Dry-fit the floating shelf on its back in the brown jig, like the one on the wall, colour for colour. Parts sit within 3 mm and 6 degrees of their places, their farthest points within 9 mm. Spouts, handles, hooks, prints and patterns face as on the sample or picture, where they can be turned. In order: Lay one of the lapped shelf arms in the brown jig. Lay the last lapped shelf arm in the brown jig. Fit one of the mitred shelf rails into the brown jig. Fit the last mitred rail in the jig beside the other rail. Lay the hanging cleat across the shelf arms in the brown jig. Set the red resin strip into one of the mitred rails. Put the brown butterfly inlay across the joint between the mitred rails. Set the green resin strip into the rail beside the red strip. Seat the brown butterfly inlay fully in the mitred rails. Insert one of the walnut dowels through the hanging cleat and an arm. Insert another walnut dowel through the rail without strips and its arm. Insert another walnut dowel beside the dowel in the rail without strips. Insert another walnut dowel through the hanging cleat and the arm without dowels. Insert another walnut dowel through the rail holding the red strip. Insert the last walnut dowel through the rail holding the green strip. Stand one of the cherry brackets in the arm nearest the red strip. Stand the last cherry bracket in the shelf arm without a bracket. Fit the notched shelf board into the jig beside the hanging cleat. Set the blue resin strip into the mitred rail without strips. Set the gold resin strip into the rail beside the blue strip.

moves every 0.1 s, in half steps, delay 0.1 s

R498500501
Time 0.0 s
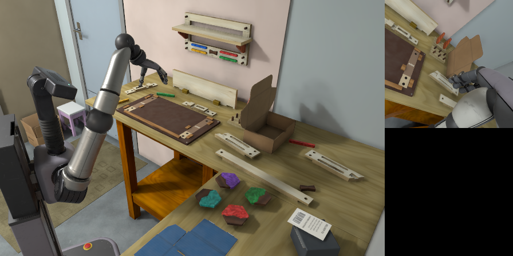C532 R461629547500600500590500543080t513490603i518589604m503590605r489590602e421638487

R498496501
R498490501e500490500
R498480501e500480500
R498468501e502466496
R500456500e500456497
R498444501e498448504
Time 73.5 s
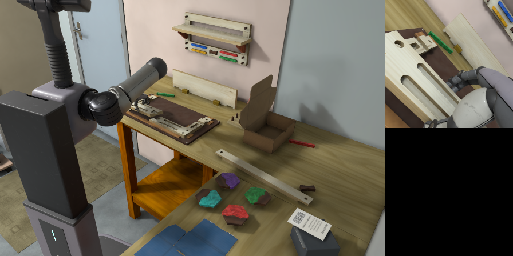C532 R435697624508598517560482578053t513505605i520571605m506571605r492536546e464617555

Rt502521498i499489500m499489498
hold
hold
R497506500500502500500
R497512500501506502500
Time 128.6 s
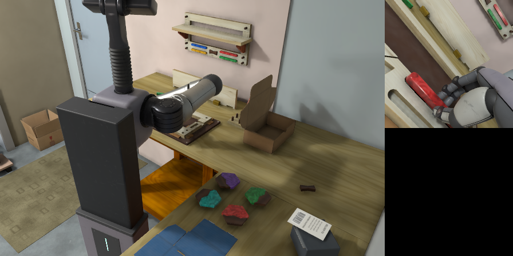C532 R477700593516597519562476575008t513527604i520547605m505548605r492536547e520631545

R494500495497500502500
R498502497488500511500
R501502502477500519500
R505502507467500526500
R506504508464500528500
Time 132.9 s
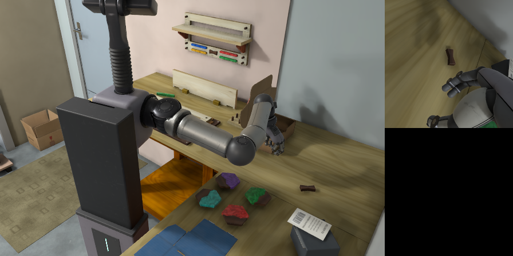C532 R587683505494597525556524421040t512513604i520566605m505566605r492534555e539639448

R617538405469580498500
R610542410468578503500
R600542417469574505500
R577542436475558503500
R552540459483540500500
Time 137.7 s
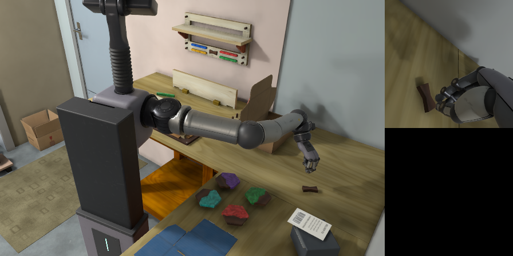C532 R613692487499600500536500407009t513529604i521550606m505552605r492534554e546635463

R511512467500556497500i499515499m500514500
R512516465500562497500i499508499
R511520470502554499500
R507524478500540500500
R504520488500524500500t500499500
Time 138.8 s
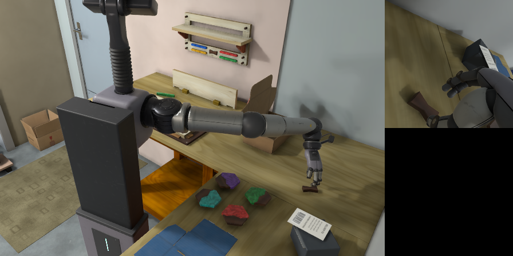C532 R616698481500600500495500400040t512513605i520566605m505565605r492534555e550634475

R497512500
R497520500t500505500m500495500
R499526498t500505500i500496500m500495500
R499534498t500504500i500496500m500495500
R497542500t500504500i500496500m500495500
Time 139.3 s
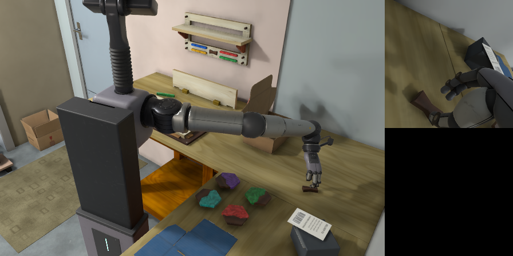C532 R616701480500600500495500400027t513519605i520560605m505559605r492534555e550634476

R498540501t500505500i500496500m500495500
R498532501t500505500i500496500m500495500
R497518500t500505500i500496500m500495500
Rt500505500i500496500m500495500
Rt500505500i500496500m500495500
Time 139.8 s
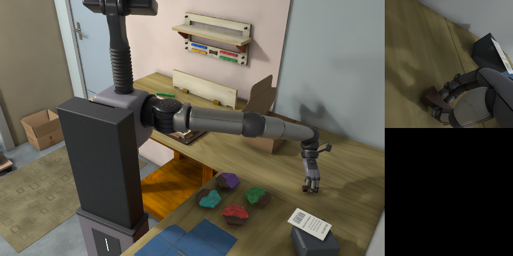C532 R616708480500600500495500400013t513526605i520553605m505551606r492534555e550637480

Rt500500499i500496500m500499500
Rt500500499i500495500
Rt500506498i500499499m500497498
Rt501513497i499498499m500494498r500500498
Rt502518495i499496498m499492497
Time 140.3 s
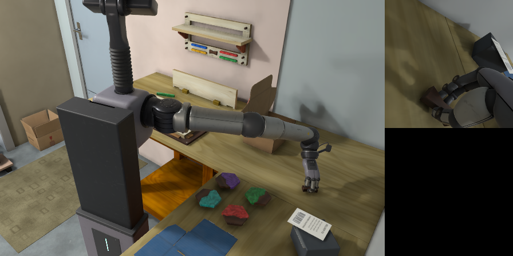C532 R616708480500600500495500400011t513526604i520550605m505549605r492534555e550637479

Ri499494498m499492497r500500497
Rt501515495
R498496501r500500498
R498478501r500500498
R498458501500496500500
R496442501497480500500r500500498
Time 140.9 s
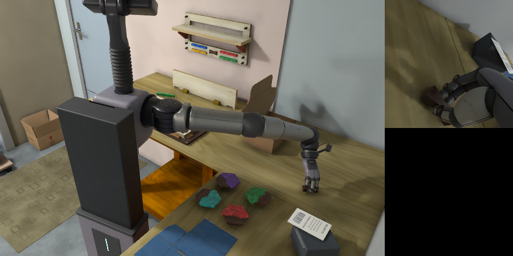C532 R616707480500600500495500400009t513528604i520551605m505549606r492534551e550636478

R496438501494462499500
R496446501493442500500r500500498
R497458502492428499500
R497470502492420499500
R497474502490416497500r500501498
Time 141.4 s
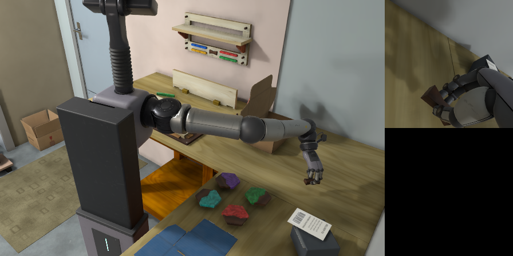C532 R616697480500600497522497402009t513528604i520551605m505549606r492534549e548635466

R497476502490416497500e458528417
R497474502491414494500e456522421
R497474502493416493500
R496474501493414493500m500491496r500501500
R497474500493416493500
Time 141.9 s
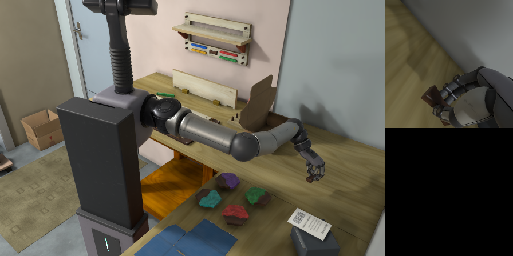C532 R616693480506600493572491431009t513528604i520551605m505549606r492535547e539640450

R497476500494414492500
R497476500494416492500
R496476501496416491500
R496476501497414490500
R494478499499414491500
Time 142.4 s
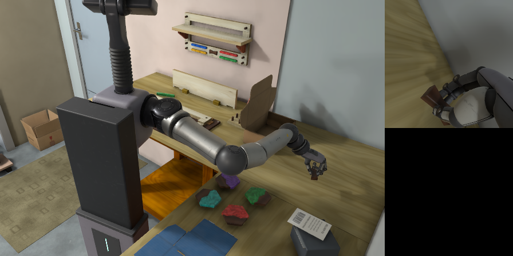C532 R616688480515599495598484488009t513528604i520551605m506549606r492536547e527643435

R496476498500414490500
R498476497500416490500
R500474497502416489500e484500487
R502474496504416488500
R502474499505416489500
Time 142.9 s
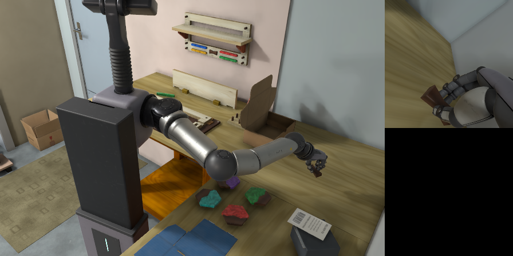C532 R615684480520598506587479544009t513528604i520551605m506549606r492536547e521642431

R503474500507414490500
R500474503509412491500
R501474504509412491500
R498474504509414491500
R500476503510418493500
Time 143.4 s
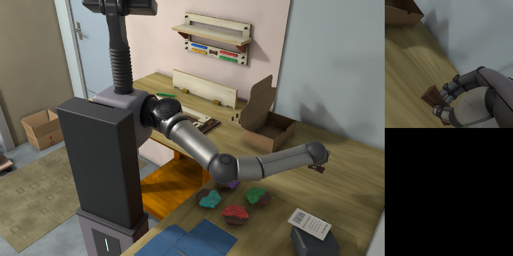C532 R616680480516596521548473583009t513528604i520551605m506549606r492536547e528647438

R498478504508432494500
R500482503507448495500
R498486501503468498500
hold
hold
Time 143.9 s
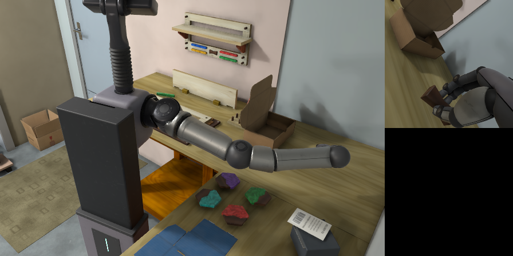C532 R616677480509595531513468594009t513528604i520551605m506549606r492536547e538643449

hold
hold
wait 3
R495498503
hold
hold
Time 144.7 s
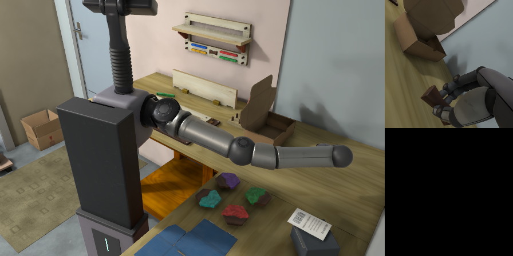C532 R616676480508595531511468594009t513528604i520551605m506549606r492536547e539642450

hold
hold
B500501500
B501505498
R497498502 B501511496
B502517494
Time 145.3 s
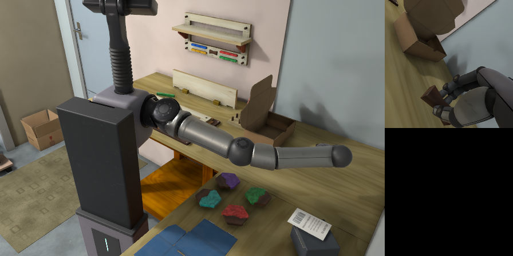C532 R616676480508595531511468594009t513528604i520551605m506549606r492536547e538642450

Rt501514496i498493498 B502522492
B503528490
B503533488
B504538486
B505543484
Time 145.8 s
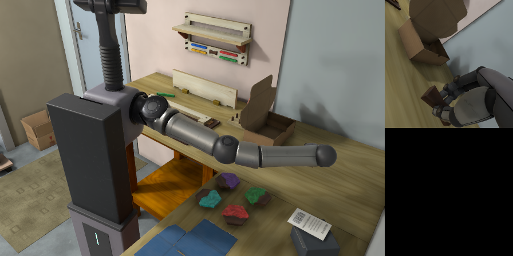C532 R602676481509595531515468594009t513528605i519550605m506549606r492536547e521643454

B506547483
B506551481
B506555480
B507559479
B508562477
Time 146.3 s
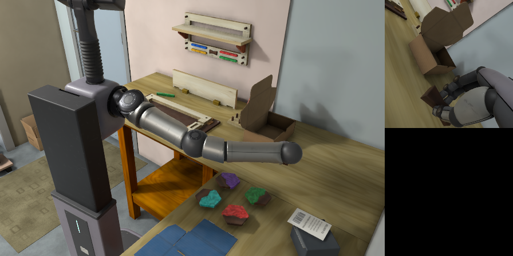C532 R578676485512595530521468592009t513528605i519550605m506549606r492536547e494643464

B508565476
B508568475
B508570475
B509571474
R498498504 B509572474
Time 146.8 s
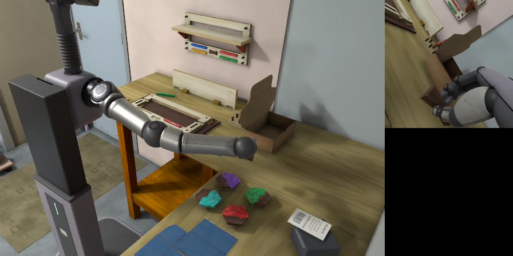C532 R545676492514595529530468590009t513528605i519550605m506549606r492536547e460643479

B509572473
B509573473
B509573473
B509572474
B509571474
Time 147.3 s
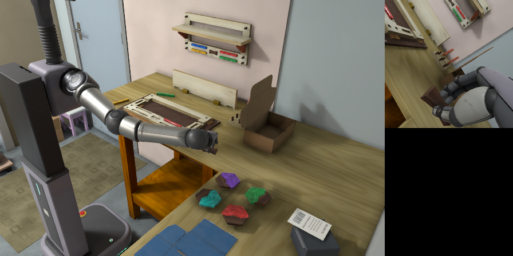C532 R512676503517595527539468586009t513528605i519550605m506549606r492536547e426642499

B509570475
B508568475
B508565476
B507562477
B507559478
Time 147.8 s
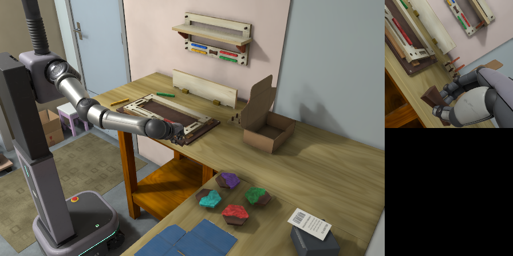C532 R484676515520595526546468583009t513528605i519550605m506549606r492536547e402642516

B506556480
B506554480
B506549482
B505544484
R490506517 B503539488
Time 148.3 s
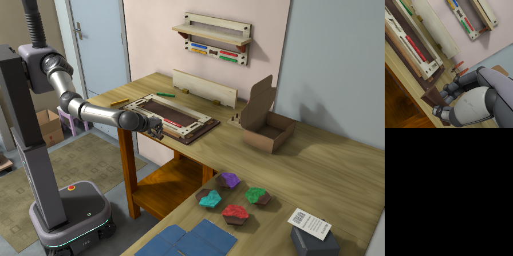C532 R462675526522595524553468579009t513528605i519550605m506549606r492536547e376643533

R494502536 B503534489
R487498536501496502500 B504528490
R483502524 B503523491
B502517493
B501511495
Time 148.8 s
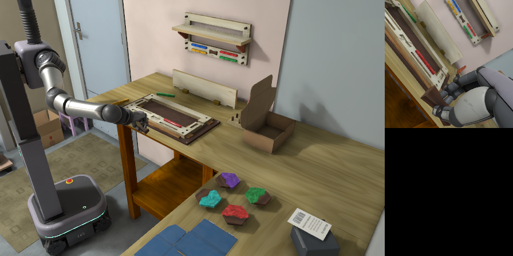C532 R447675536523595523555468577009t513528605i519550605m506549606r492536547e359644546

R490504517 B501505497
hold
hold
hold
R488502518
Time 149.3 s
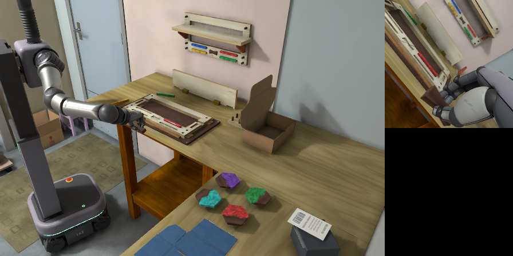C532 R446676537523594523556468576009t513528605i519550605m506549606r492536547e358644547

R488502521
R490502524t500514495i500494498
R490502524
R490502524
R490502524500496500500
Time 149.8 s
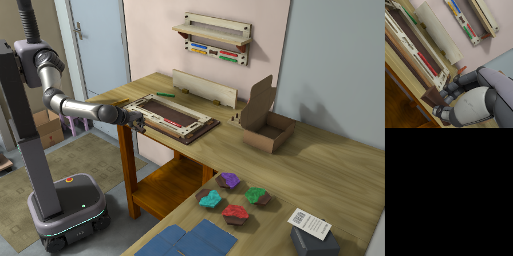C532 R445676537523594523556468576009t513528605i520550605m506549606r492536547e357645547

hold
hold
hold
R495508535500500500500
R501514556
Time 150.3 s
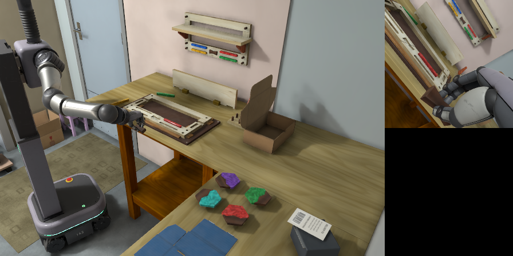C532 R445676538523594523556468576009t513528605i520550605m506549606r492536547e357645547

R506524591
R512532624
R514540647501500502500
R515542659
R515542663
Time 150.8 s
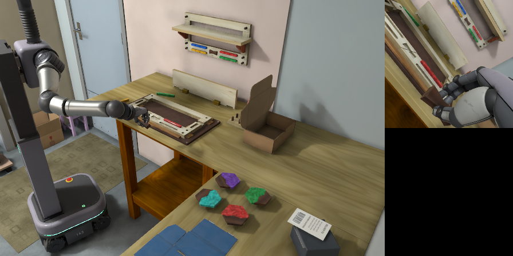C532 R449682559523595522556468576009t513528605i520550605m506549606r492536547e352648546

R515542666
R514542669
R510542667
R509542661
R507540647
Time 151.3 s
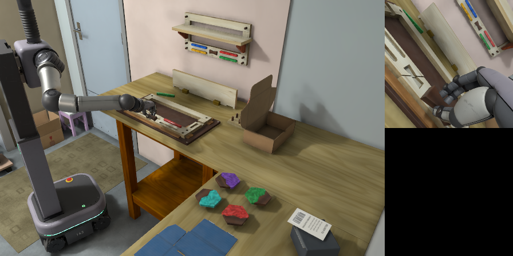C532 R453690591523595523556468576009t513528605i520550605m506549606r492536547e358645547

R502542614
R498540580
R495530545
hold
hold
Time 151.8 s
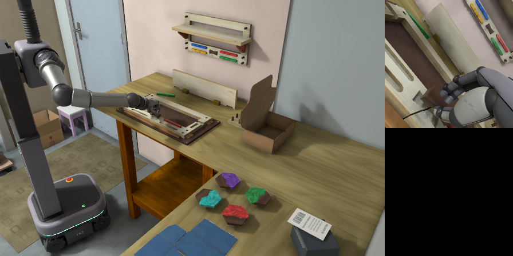C532 R454697607523594523556468576009t513528605i520550605m506549606r492536547e366642550

Rt502514496i499495498
hold
hold
hold
hold
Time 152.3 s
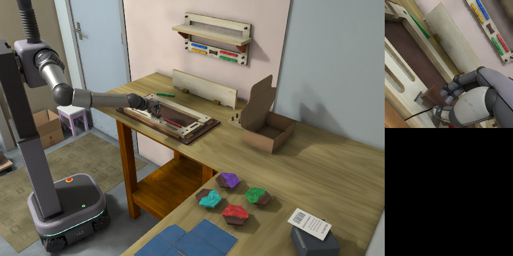C532 R454698607523594523556467576009t513528605i520551605m506549606r492536547e366642551

R491498501
hold
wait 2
R489500505500498500500
R489504505501496502500
R488506504
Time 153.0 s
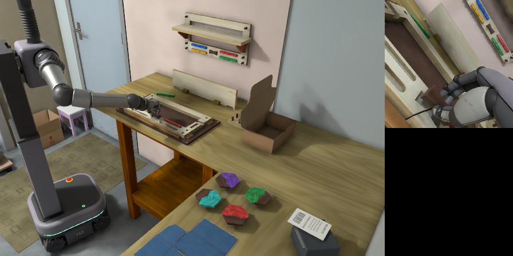C532 R454699607523594524555467577009t513528605i520551605m506549606r492536547e366642551

R490508503
R490510503t500514495
R491508501
R491504501498500501500
R490502500
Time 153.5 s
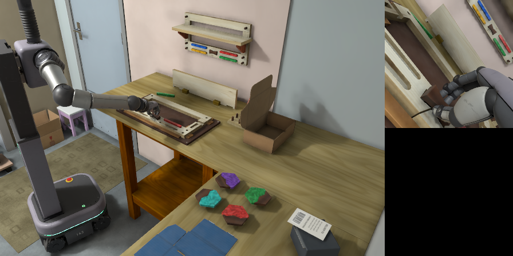C532 R454700607522594525555467577009t513528605i520551605m506549606r492536547e367642551

R489500498
R488500496497500502500
R490500503487500509500
R493500507477500519500
R496502512468500528500
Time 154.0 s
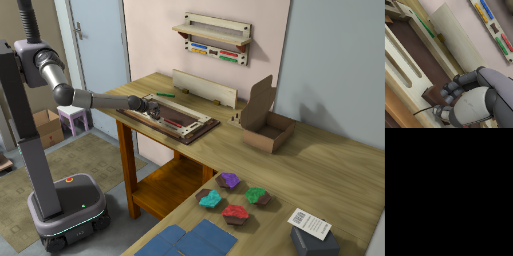C532 R453701607519596520555473579009t513528604i520551605m506549606r492536547e368641552

R498504514466500529500
R496506512473500521500
R495508511
hold
hold
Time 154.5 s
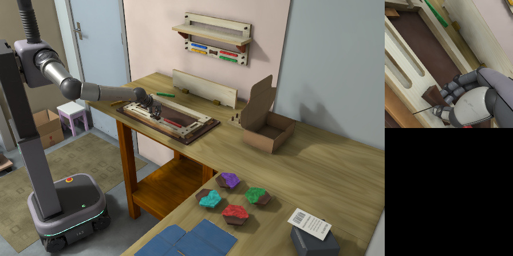C532 R454701607506600505558492581009t513528604i520551605m506549606r492536547e374637555

hold
hold
Rt500507498i500497499m499495498
R491506504t499500500i500499500m500499500
Rt500498500i500502500m500502500
R491502504t500497500i500503500m500503500
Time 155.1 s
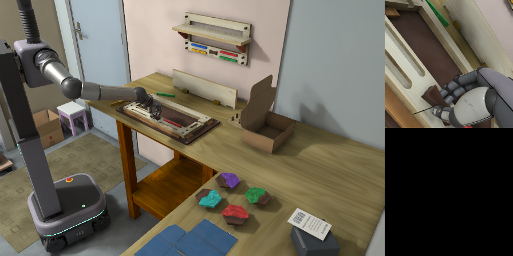C532 R454701607506600505558493581010t513527604i520551605m506550606r492536547e375637556

R491486504t500496500i500504500m500504500
R491468509t500491500i500508500m500510499r500499502
R495446523500498500500t500486500i500512500m500513499r500499504
R495436545498496501500t500490500i500509500r500498505
R499450582497492502500r500499505
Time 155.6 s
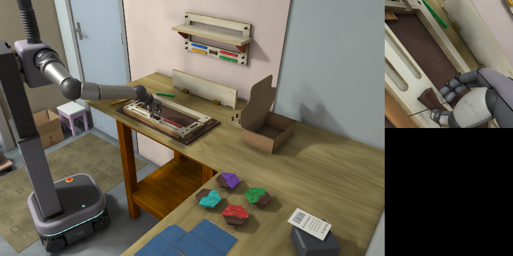C532 R454697609506600505558493581032t513517604i520562605m506562605r492535550e374636556

R503470615498488504500t500499500r500499504
R506492640498486504500r500500503
R508502653497484502500
R509508661497484502500
R508508663497484502500
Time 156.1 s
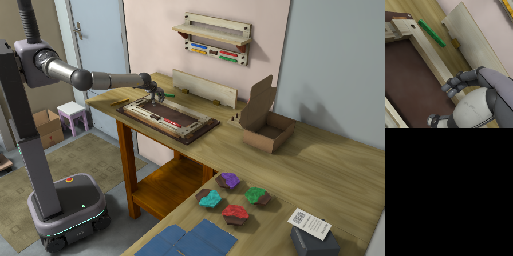C532 R456692629503600503551495586038t513514604i520565605m506565605r492534555e385629566

R508510663497482502500m500499500
R508508663497482502500
R505508663497482502500
R505510663498484501500
R505512656498484501500
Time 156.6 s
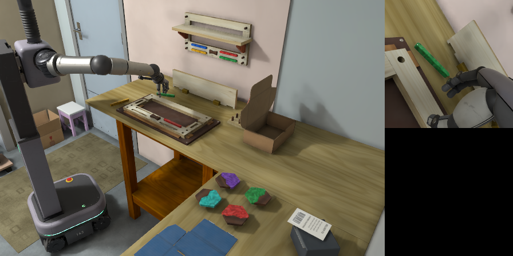C532 R460693660501600501541499591038t513514604i520565605m506565605r492534555e399624593

R503514643498486501500
R501518612498488501500
R497524578
R497520544500496500500
hold
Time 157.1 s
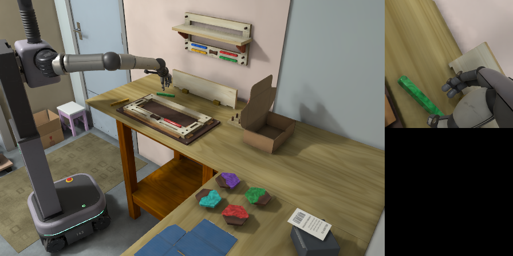C532 R462697687500600499532501595038t513514604i520565605m506564605r492534555e401632621

hold
hold
hold
hold
R493504500t500505500i500495500m500495500
R492510499
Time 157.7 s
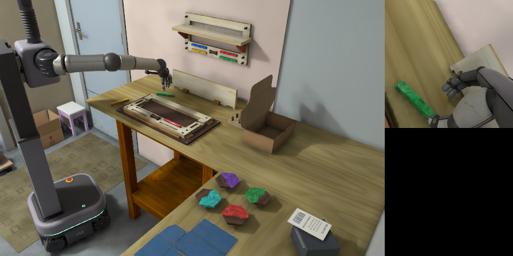C532 R462698688500600500532500595038t513514604i520565605m506564605r492534555e401633622

R492518499502498499500i500495500
R492524499t500504500i500495500m500495500
R492532499t500504500i500495500
R492540499t500504500i500495500m500495500
R493540500t500504500i500495500m500495500
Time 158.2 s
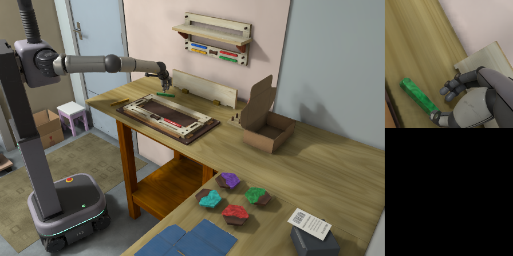C532 R462702688500600500531500595023t513521604i520556605m506557605r492534555e401635622

R493532500t500504500i500495500m500495500
R491522501t500504500i500495500m500495500
R493510500t500504500i500495500m500495500
Rt500504500i500495500m500495500
Rt500505500i500495500m500495500
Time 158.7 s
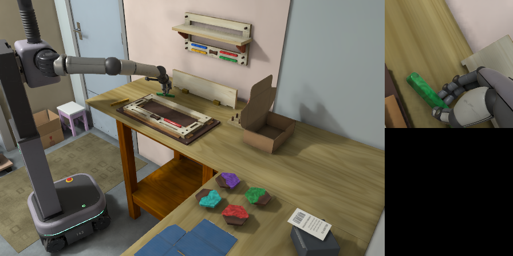C532 R461708688500600501531499595011t513526605i520549605m506549605r492534555e401638623

Rt500504499i499499499m499499499
Rt500509497i499497498m499497498r500500499
Rt501515495i498495498m499495497r500500497
Rt501514495i499494498m500494497
Rt501514495i499492497m500493497
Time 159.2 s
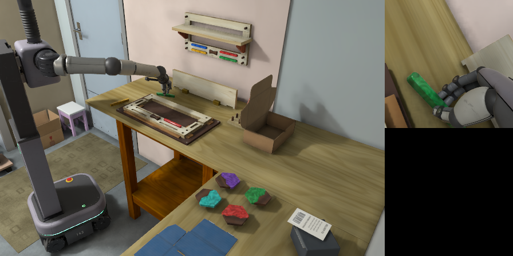C532 R461708688500600500531500595008t513528604i520549605m505549605r492534553e401638623

Ri499492497r500500498
Rr500500498
Rr500500498
hold
R492500499r500500498
hold
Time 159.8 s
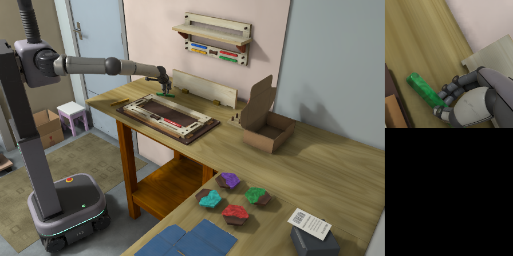C532 R461708688500600500531500595008t513528604i520548605m506548605r492534550e401638623

hold
Rr500501498
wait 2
R494478502
R495454496t502514496r500501500
R498428472502504499500
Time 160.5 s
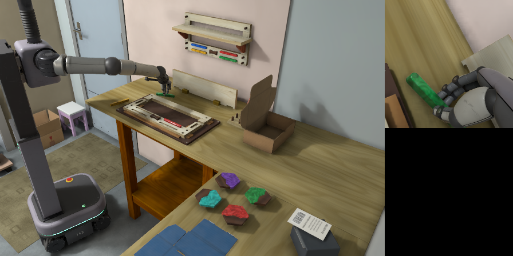C532 R461707688500600500531500595008t513528604i520548605m506548605r492535547e401638623

R500414441503506498500
R504414402506510498500e502452371
R506420373508514497500
R507436355510516497500
R509452344512518496500
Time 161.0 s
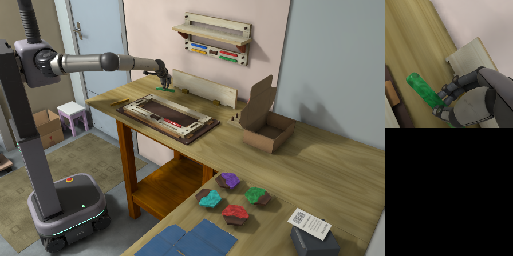C532 R463691672502600504536496593008t513528605i520548605m506548605r492536547e401625601

R507472338512518496500
R508484335512518496500
R508494332509520496500
R507498331509520496500
R507502331509520496500
